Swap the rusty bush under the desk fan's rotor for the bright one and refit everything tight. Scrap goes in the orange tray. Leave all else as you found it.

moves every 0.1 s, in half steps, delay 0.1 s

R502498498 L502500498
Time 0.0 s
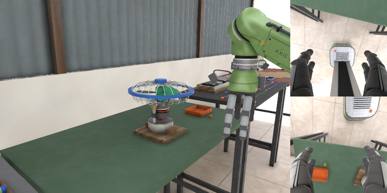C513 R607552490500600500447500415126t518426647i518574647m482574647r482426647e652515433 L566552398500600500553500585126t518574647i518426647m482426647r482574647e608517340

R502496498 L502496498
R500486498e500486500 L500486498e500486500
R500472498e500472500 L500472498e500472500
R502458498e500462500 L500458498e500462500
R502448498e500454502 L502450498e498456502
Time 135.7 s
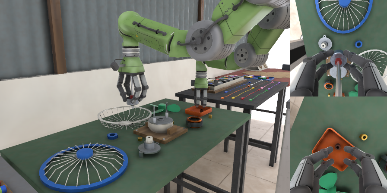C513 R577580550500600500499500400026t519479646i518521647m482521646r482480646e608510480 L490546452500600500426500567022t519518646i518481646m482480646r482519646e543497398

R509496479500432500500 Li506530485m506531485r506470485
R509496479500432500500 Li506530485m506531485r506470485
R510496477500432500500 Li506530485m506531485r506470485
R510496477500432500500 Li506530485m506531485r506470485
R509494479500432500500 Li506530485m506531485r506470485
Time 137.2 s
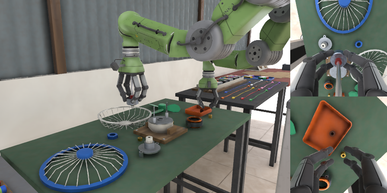C513 R582578537500600500599500486026t519479646i518521647m482521646r482479646e613508467 L490546452500600500426500567022t519518646i518481646m482480646r482519646e543497398

Li506530485m506531485r506470485 B482514500
Li506530485m506531485r506470485 B475519500
Li506530485m506531485r506470485 B476518500
Li506530485m506531485r506470485 B486511500
Li506530485m506531485r506470485
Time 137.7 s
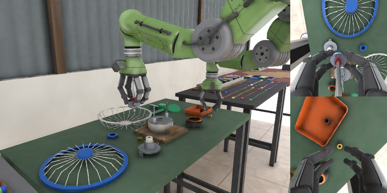C513 R585578526500600500599500486026t519479646i518521647m482521646r482479646e616508455 L492546441500600500426500567022t519518646i518481646m482480646r482519646e546497387

Li506530485m506531485r506470485
Li506530485m506531485r506470485
Li506530485m506531485r506470485
Li506530485m506531485r507470485
Li506530485m506531485r507470485
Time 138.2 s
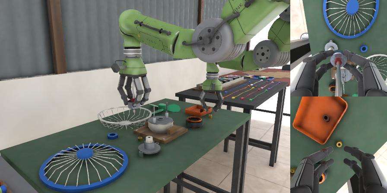C513 R584579526500600499599500486026t519479646i518521647m482521646r482479646e616508455 L492547442500600499426501567022t519518646i518481646m482480646r482519646e545497386

Li507530485m507531485r507470485
Li507530485m507531485r507470485
Li507530485m507531485r507470485
R500502504500502500500 Li507530485m507531485r507470485
R498508502504526498500 L502498502i507530485m507531485r507470485
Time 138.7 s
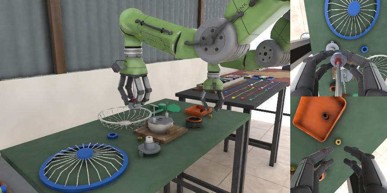C513 R585578524500600500599500486026t519479646i518521647m482521646r482479646e616508455 L492546439500600500426500567022t519518646i518481646m482480646r482519646e545497386

R496514500512556495500 Li507530485m507531485r507470485
R494518498514566493500 Li507530485m507531485r507470485
R492520499514562495500 Li507530485m507531485r507470485
R494528500510542497500 Li507530485m507531485r507470485
R498536500504518498500 Li507530485m507531485r507470485
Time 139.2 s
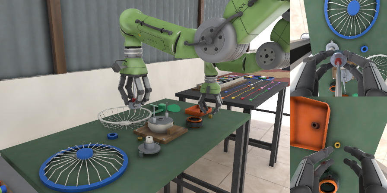C513 R583582525506600508584499445026t519479646i518521647m482521646r482479646e616510454 L492546440500600500426500567022t519518646i518481646m482480646r482519646e545497386

R500530500 Li507530485m507531485r507470485
R502518500t500501500i500497499m500499500r500501500 Li507530485m507531485r507470485
R502510498t500506500i500494499m500493500r500507500 Li507530485m507531485r507470485
R502506496t500510500m500490500r500510500 Li507530485m507531485r507470485
Rt500504500i500495500m500495500r500505500 Li507530485m507531485r507470485
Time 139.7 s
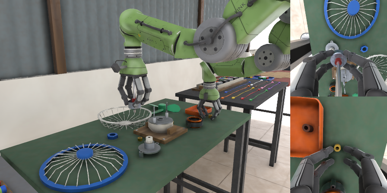C513 R583589526508599509579499439022t519481646i518519646m482519646r482481646e616511454 L492546440500600500426500567022t519518646i518481646m482480646r482519646e545497386

Rt500504500i500496500m500495500r500505500 Li507530485m507531485r507470485
Rt500501499i500498499m500498499r500502499 Li507530485m507531485r507470485
Rt500504498i500497498m500495498r500504498 Li507530485m507531485r507470485
Li507530485m507531485r507470485
Rt500504499i500496499m500497499r500503499 Li507530485m507531485r507470485
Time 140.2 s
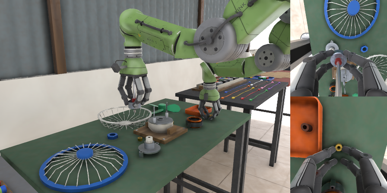C513 R583589525508599509579499439013t519486646i518516646m482511646r482489646e616512454 L492546440500600500426500567022t519518646i518481646m482480646r482519646e545497386

Rt500503500i500495499 Li507530485m507531485r507470485
R496480498502502500500 Li507530485m507531485r507470485
R490458493502506500500 Li507530485m507531485r507470485
R469446482500516502500m500499500 Li507530485m507531485r507470485
R444442468500526502500 Li507530485m507531485r507470485
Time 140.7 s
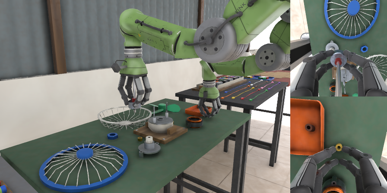C513 R582585525508599510578500437012t519487647i518515646m482508645r482492645e616511453 L492546440500600500426500567022t519518646i518481646m482480646r482519646e545497386

R424444461500532504500 Li507530485m507531485r507470485
R417450457500536504500 Li507530485m507531485r507470485
R415452454498538504500t500504499i500494499m500499500r500501500 Li507530485m507531485r507470485
R417452453498538504500t500505498i500494498m500498499r500502499 Li507530485m507531485r507470485
R421452449498540506500i500493498r500503499 Li507530485m507531485r507470485
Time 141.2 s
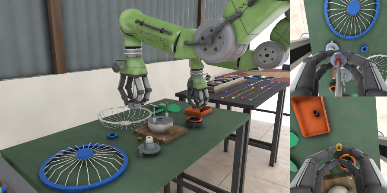C513 R560570514508599507553502415012t519487647i518515647m482507645r482492645e612509458 L492546440500600500426500567022t519518646i518481646m482480646r482519646e545497386

R423452445498540506500t500505498m500498499 Li507530485m507531485r507470485
R425452443498538506500 Li507530485m507531485r507470485
R425452443498538504500 Li507530485m507531485r507470485
R426458441498540504500 Li507530485m507531485r507470485
R426466437498542506500 Li507530485m507531485r507470485
